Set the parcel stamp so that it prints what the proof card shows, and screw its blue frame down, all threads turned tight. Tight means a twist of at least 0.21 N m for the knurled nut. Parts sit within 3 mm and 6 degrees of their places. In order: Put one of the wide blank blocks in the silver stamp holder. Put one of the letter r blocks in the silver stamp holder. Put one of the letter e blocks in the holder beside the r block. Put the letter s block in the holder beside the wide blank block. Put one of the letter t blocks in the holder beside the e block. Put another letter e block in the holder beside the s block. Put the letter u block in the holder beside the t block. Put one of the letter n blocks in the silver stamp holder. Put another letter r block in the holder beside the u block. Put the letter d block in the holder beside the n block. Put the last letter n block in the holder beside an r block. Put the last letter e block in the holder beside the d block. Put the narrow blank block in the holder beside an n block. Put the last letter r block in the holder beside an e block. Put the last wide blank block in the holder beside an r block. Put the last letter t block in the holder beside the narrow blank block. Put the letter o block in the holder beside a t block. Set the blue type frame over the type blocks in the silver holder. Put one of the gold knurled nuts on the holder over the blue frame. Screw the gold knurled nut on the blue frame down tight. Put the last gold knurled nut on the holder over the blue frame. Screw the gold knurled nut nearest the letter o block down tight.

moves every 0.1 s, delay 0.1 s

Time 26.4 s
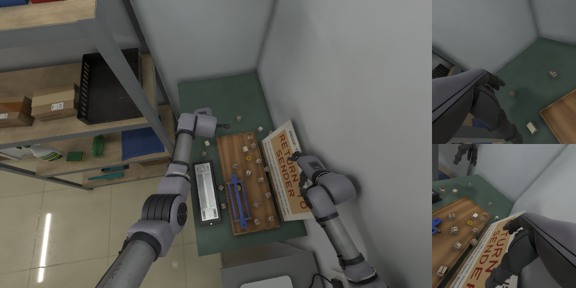C568 R584697294500600500484500599096t515488623i526605624m505606625r484606622l460602603e600641190 L494704351500600500516500401096t515512623i526395624m505394625r484394622l460398603e470630253 E490569

hold
Rm500498500
Rm500481499r501490501l500498501
Rm500456485r504458494l505476507
Rm500444462r505436467l511447495
Ri500499500m500457456r504447447l512439468
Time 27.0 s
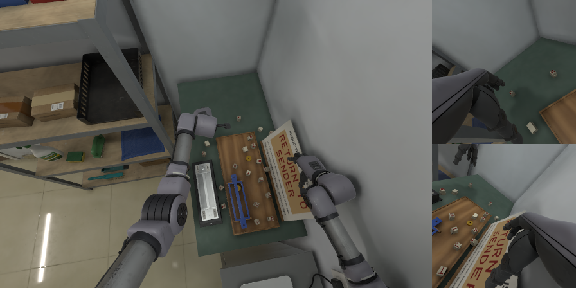C568 R584697294500600500484500599087t515488623i526605624m505574619r486580621l463589608e600641190 L494704351500600500516500401096t515512623i526395624m505394625r484394622l460398603e470630253 E490569

Rm500480467r501475456l508459453
Rr500495477l502487464
Ri500501500m500498493r500499493l499501484
Ri500499500m500500495r500500494l500501494
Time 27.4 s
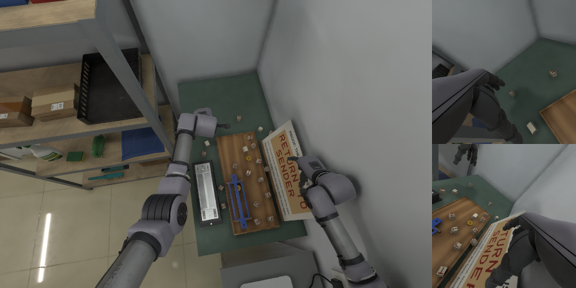C568 R584697294500600500484500599071t515488623i526604625m505543578r489539571l473537565e600641190 L494704351500600500516500401096t515512623i526395624m505394625r484394622l460398603e470630253 E490569

Rt500503501i499492501r500501496l500500496 L495501500500499500500
Rt500507501i499488501 L488502499501498501500
Rt500510501i499488500 L476504497502496502500
Rt500511500i499489500 L462507493504494503500
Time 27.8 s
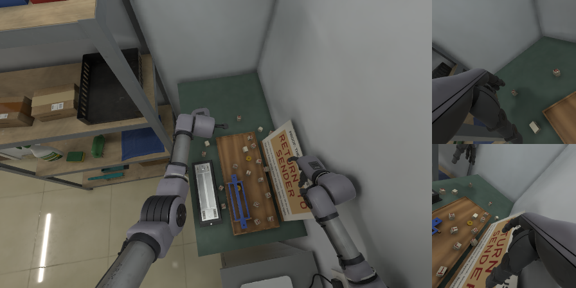C568 R584697294500600500484500599062t515492624i525595626m505544574r489540566l473537560e600641190 L490704351499600501518501402096t515512623i526395624m505394625r484394622l460398603e470631252 E490569

Rt500511500i499489500 L450508489505492504500
Rt500511500i499489500 L443509483505491505500
Rt500511500i499489500 L444507478505491506500
Rt500511500i499489500 L446506473504492506500
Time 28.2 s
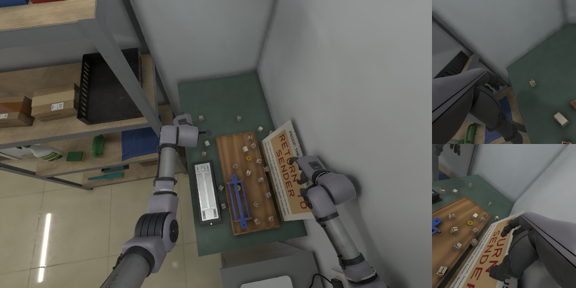C568 R584697294500600500484500599042t515506624i524581625m505544574r489540566l473537560e601641190 L468707346492599508529509405096t515512623i526395624m505394625r484394622l460398603e464640242 E490569

Rt500511500i499489500 L450505468504493506500
Rt500510500i500495500 L451504463504493507500
Rt500508500i500495500 L455502457503493507500
Rt500504500i500499500 L458501451502493507500
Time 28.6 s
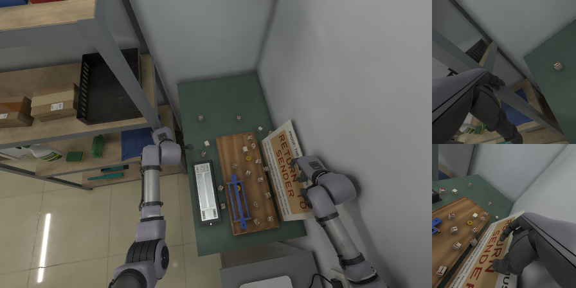C569 R583696294500600500483500599023t515520624i523571625m505544574r489540566l473537560e601640191 L442708328481597512539519410096t515512623i526395624m505394625r484394622l460398603e455650219 E490569

Rt501508498i499487497m500500499r500500499l500500499 L466500448501494507500
Rt500499500i500499500m500500501r500501500l500501500 L471499443500495507500
Rt500502500m500500501r500501500 L478498441499496506500
Rt500506499i500496499m500500499r500500499 L484497441498497505500
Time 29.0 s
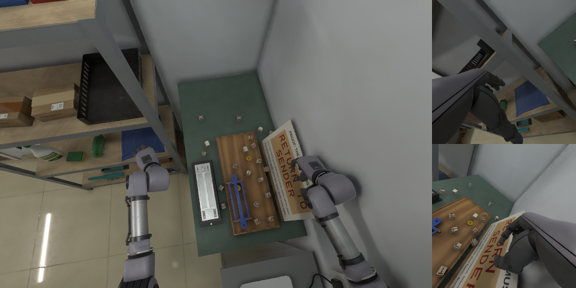C568 R584697294500600500484500599016t516523624i522564625m505543574r489540566l473538559e601641190 L430708308472595512543524413096t515512623i526395624m505394625r484394622l460398603e452654202 E490569

Rt501522494i498480493m500500497r500500497l500500497 L490497440497497504500
Rt499501501i500502501m500500499r500499500l500499500 L494497436496496503500
Rm500500501 L498498436495496501500
L501498438494497500500
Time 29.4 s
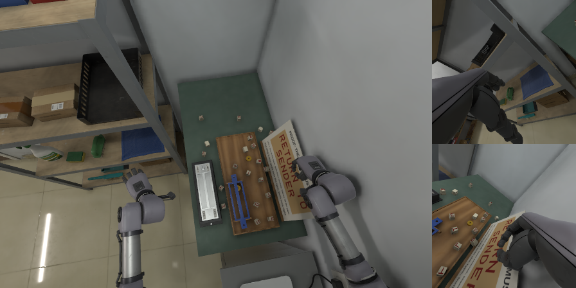C568 R584697294500600500484500599008t515530624i522563625m505543573r489540565l473537559e601641190 L426706278467594506546522414096t515512623i526395624m505394625r484394622l460398603e450651172 E490569

Rt500495501 L503498441493497500500
L505499449493496500500
L504499463495497500500
L503499477496498500500
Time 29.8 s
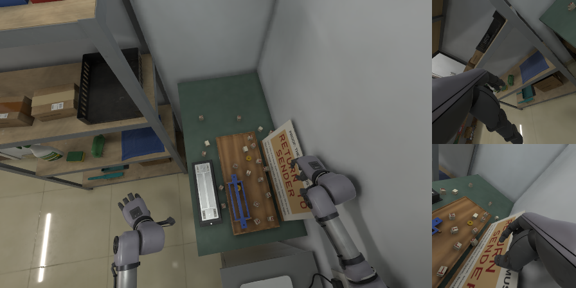C568 R584697294500600500484500599016t515525625i522568626m505544574r489540566l473537560e601641190 L427706257467594497550515415096t515512623i526395624m505394625r484394622l460398603e450645158 E490569

L501500487
L501500495
hold
hold
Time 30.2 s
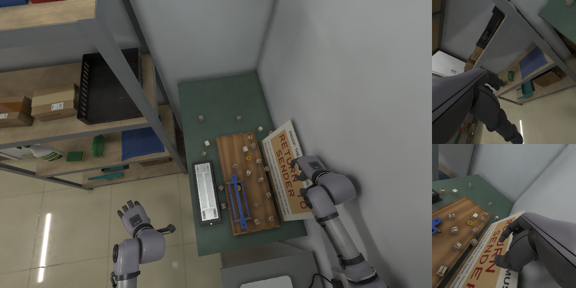C568 R584697294500600500484500599016t515525625i522568626m505544574r489540566l473537560e600641190 L428705252467594494551513415096t515512623i526395624m505394625r484394622l460398603e451643153 E490569

R499500500
R493500497
R486500495
R483500493
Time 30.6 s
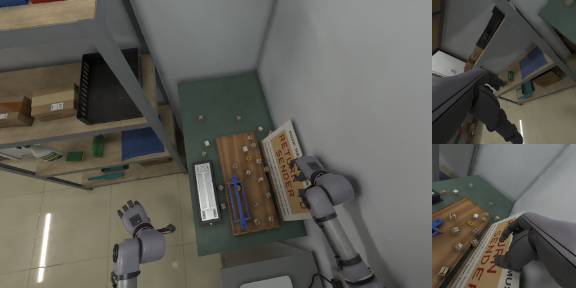C568 R582697293500600500484500599016t515525625i522568626m505544574r489540566l473537560e599642189 L428706252467594494551512415096t515512623i526395624m505394625r484394622l460398603e451643153 E490569

R484500494
R491500496
hold
hold
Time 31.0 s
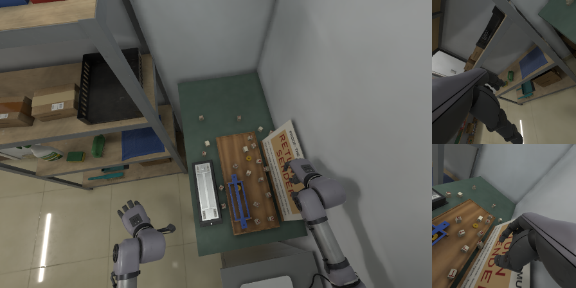C568 R576697291500600500484500599016t515525625i522568626m505544574r489540566l473537560e590645187 L428705252467594494551512415096t515512623i526395624m505394625r484394622l460398603e451643153 E490569

R500500500
B500501501
B503505509
B507514523
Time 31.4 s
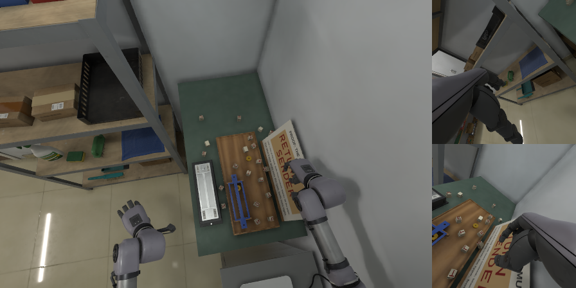C568 R576697291500600500484500599016t515525625i522568626m505544574r489540566l473537560e590645187 L428706252467594494551512415096t515512623i526395624m505394625r484394622l460398603e451643153 E490569

B512524540
B516533554
B519539564
B520542569
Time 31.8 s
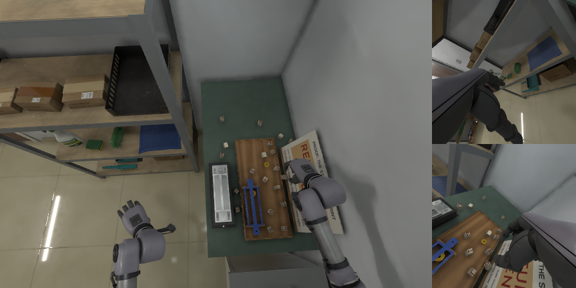C569 R570696294500600500481500598016t515525625i522568626m505544574r489540566l473537560e589644187 L423705250467594493554512417096t515512623i526395624m505394625r484394622l460398603e451642153 E490569

B519542570
B518539565
B516534557
B512526544
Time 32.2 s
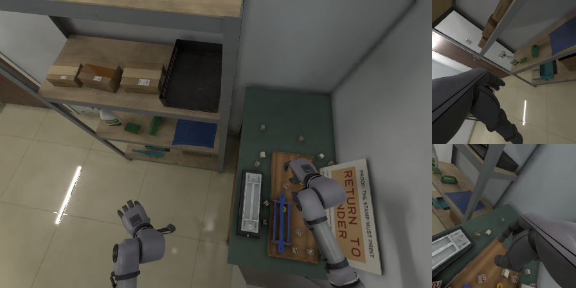C569 R569696294500600500482500598016t515525625i522568626m505544574r489540566l473537560e587644188 L422704252467594493553512416096t515512623i526395624m505394625r484394622l460398603e449642154 E490569

B508517530
B504507513
hold
hold
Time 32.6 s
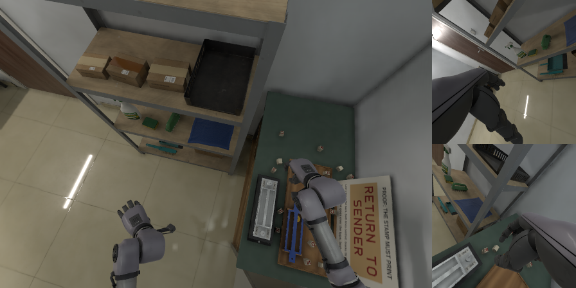C569 R575696296500600500484500599016t515525625i522568626m505544574r489540566l473537560e590643192 L427704256467594494552512415096t515512623i526395624m505394625r484394622l460398603e451641157 E490569

hold
hold
hold
hold
R500505500e500505500 L500505500e500505500
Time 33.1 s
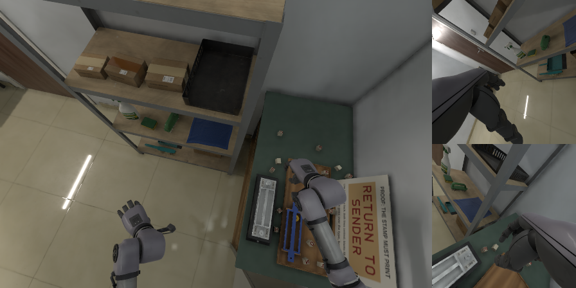C569 R575696296500600500484500599016t515525625i522568626m505544574r489540566l473537560e590643192 L427704256467594494552512415096t515512623i526395624m505394625r484394622l460398603e451641157 E490569

R500513500e500513500 L500513500e500513500
R500520500e500520500 L500520500e500520500
R500521500e500522500 L500521500e500522500
R500519500e501520500 L500519500e500520500
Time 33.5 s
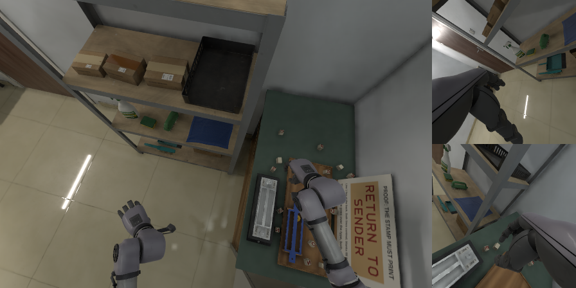C569 R573699294500600500483500598016t515525625i522568626m505544574r489540566l473537560e588648190 L425708253467594493553512416096t515512623i526395624m505394625r484394622l460398603e451646154 E490569

R500513500e501514500 L500513500e500514500
hold
hold
hold
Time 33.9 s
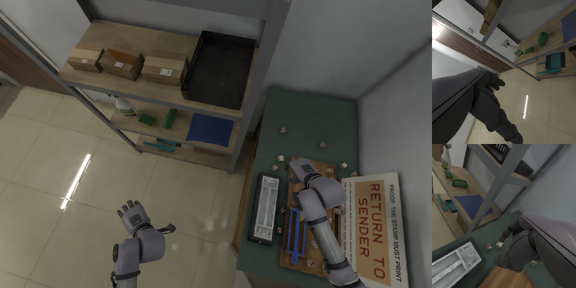C569 R575694294500600500483500599016t515525625i522568626m505544574r489540566l473537560e590642190 L427703253467594493552513416096t515512623i526395624m505394625r484394622l460398603e452640155 E490569

hold
hold
E496500
E478499
E450498
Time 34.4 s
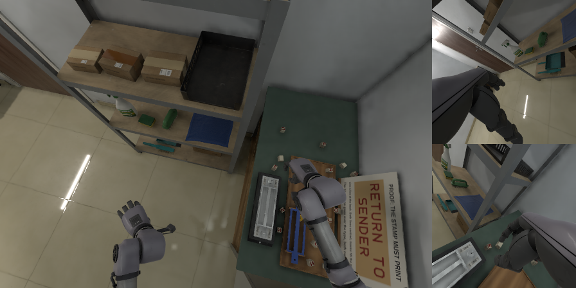C569 R575695294500600500483500598016t515525625i522568626m505544574r489540566l473537560e590642190 L427703253467594493552512416096t515512623i526395624m505394625r484394622l460398603e452640155 E490569

E417497
E386496
E363495
E350494
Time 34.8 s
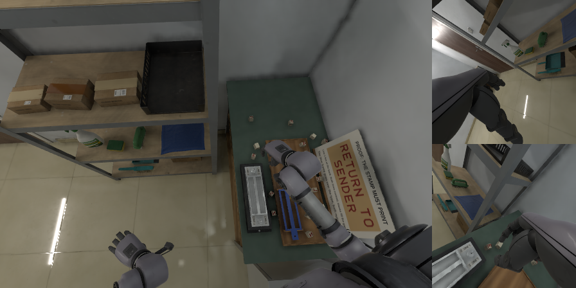C568 R554696317500600500454500589016t515525625i522568626m505544574r489540566l473537560e600644222 L425704233470594484575512435096t515512623i526395624m505394625r484394622l460398603e479642147 E469568

E348494
E358494
E377495
E405496
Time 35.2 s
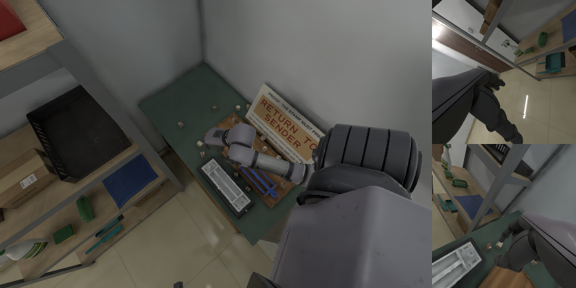C567 R498697327500600500411500545016t515525625i522568626m505544574r489540566l473537560e591644278 L443705184486594469599512492096t515512623i526395624m505394625r484394622l460398603e538643146 E432567

E440498
hold
hold
hold
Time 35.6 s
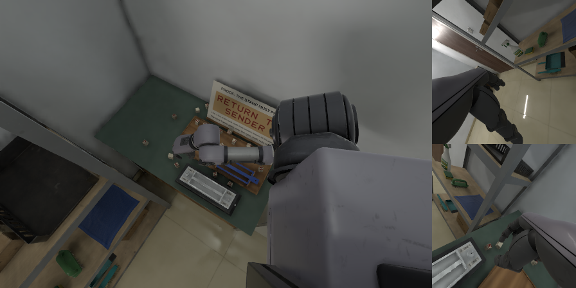C566 R469699323500600500401500513016t515525625i522568626m505544574r489540566l473537560e573646308 L464707170497594466596512525096t515512623i526395624m505394625r484394622l460398603e566644165 E417566

hold
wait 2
R499493501500499500500
R497487502500497500500
R492492506500490500500
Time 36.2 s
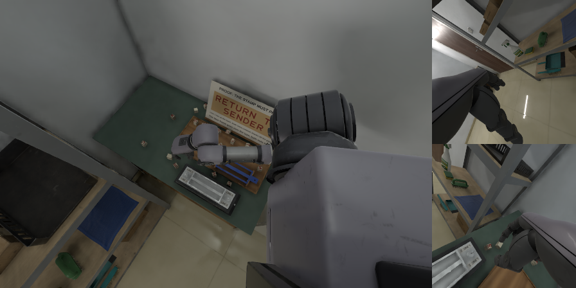C566 R467698323500600500401500511016t515525625i522568626m505544574r489540566l473537560e572646309 L465707169497594466596512526096t515512623i526395624m505394625r484394622l460398603e567644166 E417566

R485500511500482501500
R479509516499475501500
R475514519499470501500
R472517520499468501500
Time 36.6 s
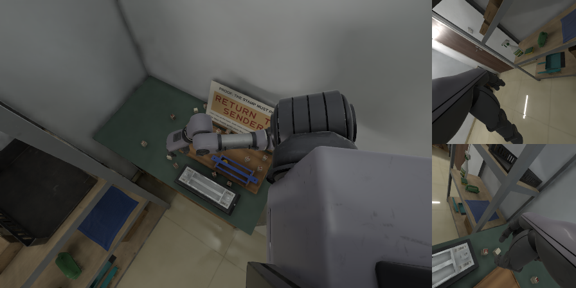C566 R462697327499600500401499486016t515525625i522568626m505544574r489540566l473537560e566643323 L465707169497594466596512526096t515512623i526395624m505394625r484394622l460398603e567644166 E417566

R473518521499468501500
R472520521499467501500
R473522520499468501500
R476529516498473501500
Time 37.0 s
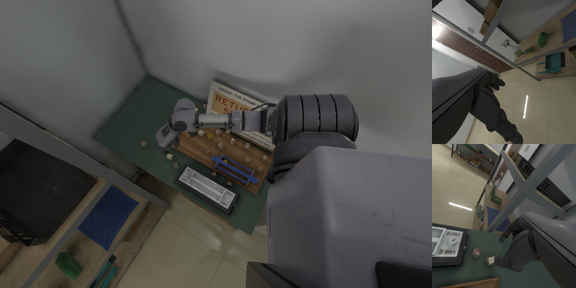C566 R450706336499600498419498442016t515525625i522568626m505544574r489540566l473537560e545642334 L465707170497594466596512526096t515512623i526395624m505394625r484394622l460398603e567644166 E417566

R481536513499478501500
R489538508500485501500
R495536503500493500500
R501528501
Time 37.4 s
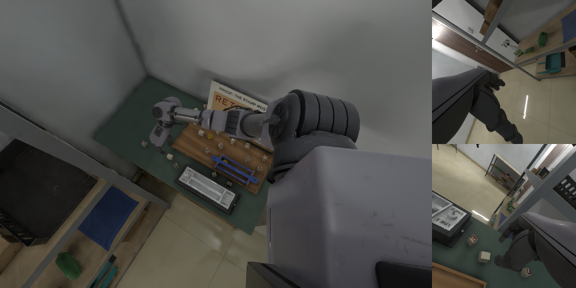C566 R441720342498600495442495418016t515525625i522568626m505544574r489540566l473537560e519642330 L465707169497594466596513526096t515512623i526395624m505394625r484394622l460398603e567644166 E417566

R501519500
R501509501
hold
R501501500
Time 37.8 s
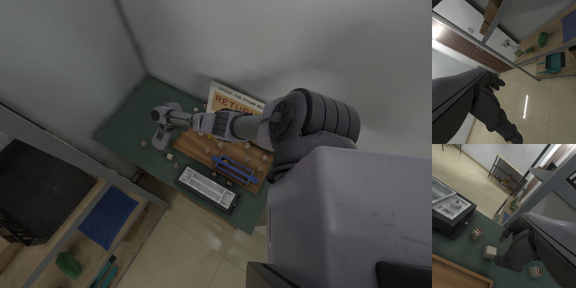C566 R441728342498600495444495417016t515525625i522568626m505544574r489540566l473537560e511641328 L465707169497594466596512526096t515512623i526395624m505394625r484394622l460398603e567644166 E417566

hold
hold
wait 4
R500500501
hold
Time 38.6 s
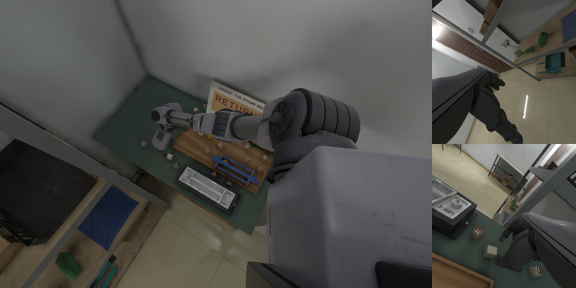C566 R441728342499600495444495418016t515525625i522568626m505544574r489540566l473537560e511641328 L465707169497594466596512526096t515512623i526395624m505394625r484394622l460398603e567644166 E417566

hold
hold
R501493501500502500500
R503486502500505500500
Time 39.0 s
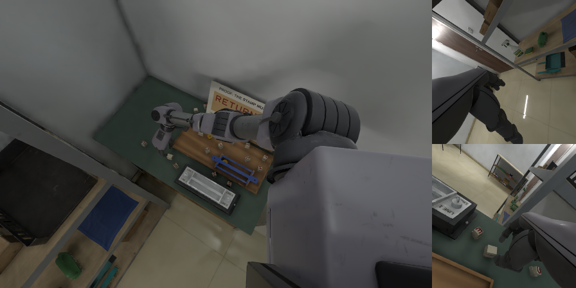C566 R441728342499600495443495418016t515525625i522568626m505544574r489540566l473537560e511641328 L465707169497594466596512526096t515512623i526395624m505394625r484394622l460398603e567644166 E417566

R507487505500514500500
R510492507500522500500
R514497508500529500500
R515500510500533500500
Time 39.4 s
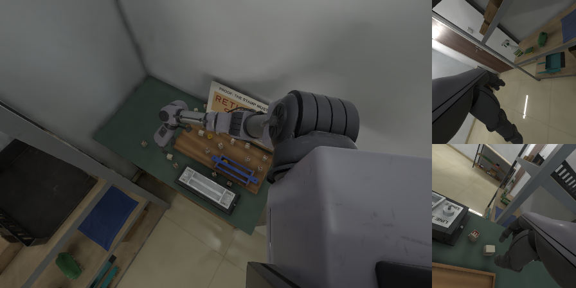C566 R444723344498600496425496434016t515525625i522568626m505544574r489540566l473537560e524643330 L465707169497594466596512527096t515512623i526395624m505394625r484394622l460398603e567644166 E417566

R515501510500534501500
R515501510500534501500
R515501510500534500500
R515501511500535500500
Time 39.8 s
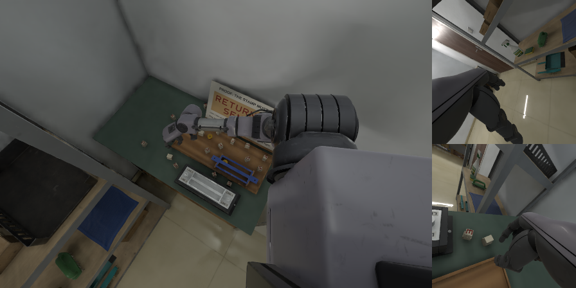C566 R452723350497600498401496485016t515525625i522568626m505544574r489540566l473537560e546645328 L465707169497594466596512526096t515512623i526395624m505394625r484394622l460398603e567644166 E417566

R514501510501535501500
R515502510501534501500
R515502510501534500500
R514502510501534500500
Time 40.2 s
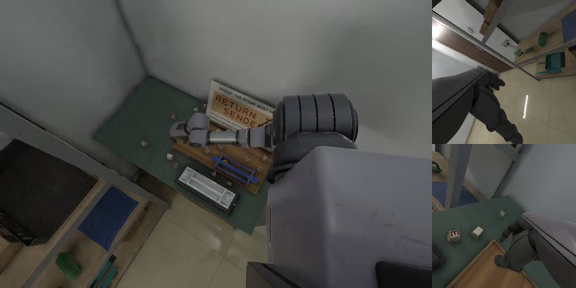C566 R457724354495600499404496529016t515525625i522568626m505544574r489540566l473537560e553647322 L465707169497594466596512526096t515512623i526395624m505394625r484394622l460398603e567644166 E417566

R514502510501534500500
R515502511500535500500
R515503511500535499500
R515503512501535499500
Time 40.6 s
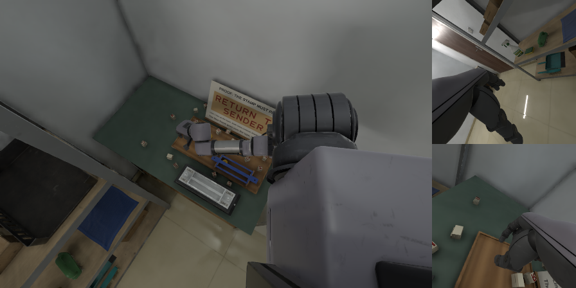C566 R463724358495600501431496572016t515525625i522568626m505544574r489540566l473537560e556649316 L465707169497594466596512526096t515512623i526395624m505394625r484394622l460398603e567644166 E417566

R514502511501534499500
R514501511501534499500
R515501511500535499500
R515502511500536499500
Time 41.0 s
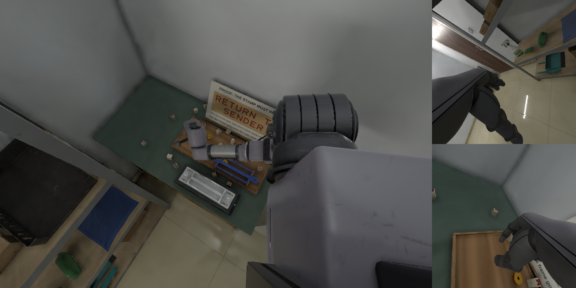C566 R470724363497600504474496597016t515525625i522568626m505544574r489540566l473537560e552651312 L465707169497594466596512526096t515512623i526395624m505394625r484394622l460398603e567644166 E417566

R515502511500535499500
R514502510500535499500
R515502511500535499500
R514502510500533499500
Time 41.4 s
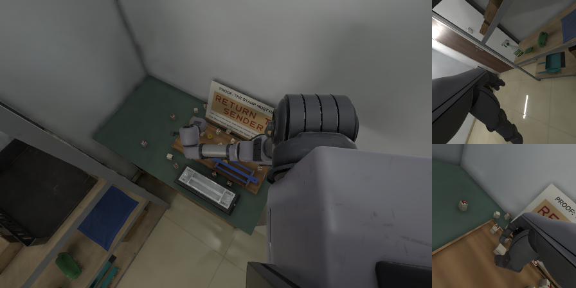C566 R476725368498600504526496596016t515525625i522568626m505544574r489540566l473537560e544652312 L465707169497594466596512526096t515512623i526395624m505394625r484394622l460398603e567644166 E417566

R512503509500528498500
R509506507500523498500
R505509504500514499500
R503511501500506499500
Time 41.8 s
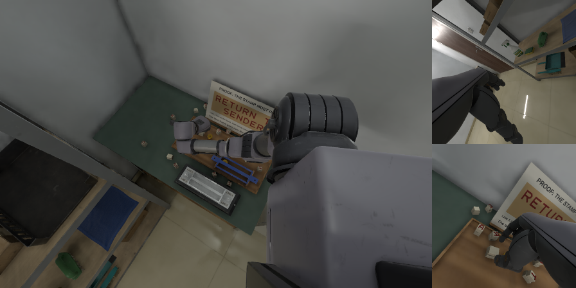C566 R481727371501600505560495580016t515525625i522568626m505544574r489540566l473537560e535652314 L465707169497594466596513526096t515512623i526395624m505394625r484394622l460398603e567644166 E417566

hold
hold
hold
hold
R500501500
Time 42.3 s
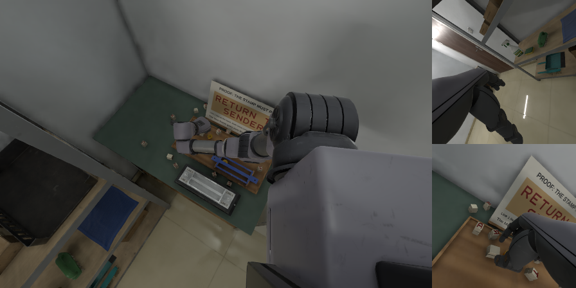C566 R481729371502600505562495578016t515525625i522568626m505544574r489540566l473537560e532652314 L465707169497594466596512526096t515512623i526395624m505394625r484394622l460398603e567644166 E417566

hold
hold
hold
R502507503500501501500
R503515506t500503500i500497500
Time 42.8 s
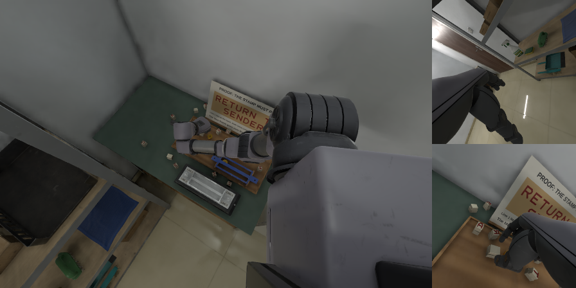C566 R481730371502600505562495578016t515525625i522568626m505544574r489540566l473537560e532652314 L465707169497594466596512526096t515512623i526395624m505394625r484394622l460398603e567644166 E417566

R502516505t500506500i499494500
R501513501i499493500
R500508499t500505500i499493500
Rt500505500i499493500
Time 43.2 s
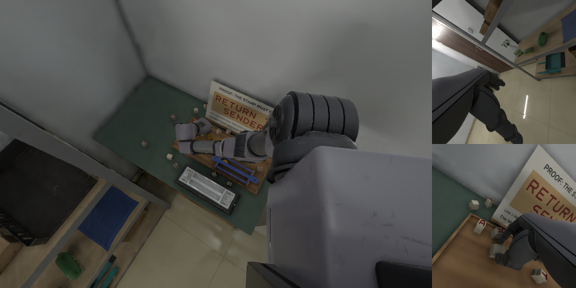C566 R482736373501600505563496577009t515530625i522563626m505544574r489540566l473537560e528651314 L465707169497594466596512526096t515512623i526395624m505394625r484394622l460398603e567644166 E417566

Rt500502499i499496498
Rt501508497i499491496m500500499r500501499l500501499
Rt502513495i499487494m500500497r500500497l500500497
Rt502516495i499486495
